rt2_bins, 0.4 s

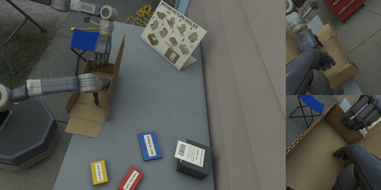R 632 -42 835, 15 2 -99, 4 100 2, 96, tips 16 -11 122, 21 100 126, 5 107 125, -12 107 122, -28 104 103. L 586 123 896, 0 0 -100, 3 100 0, 57, tips 16 -13 123, 21 -85 125, 4 -85 125, -12 -84 122, -27 -83 109. Base. Camera 793 -674 1663, 4 63 -77, 98 12 15

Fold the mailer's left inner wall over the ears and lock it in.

0 128 128 128 128 128 128 30 128 128 128 128 128 128 128 128 128 128 128 128 128 128 128 133 141 145 128 128 128 125 128 127 128 128 131 128 128 132 128 128 131 128 128 128 128 128 128 128
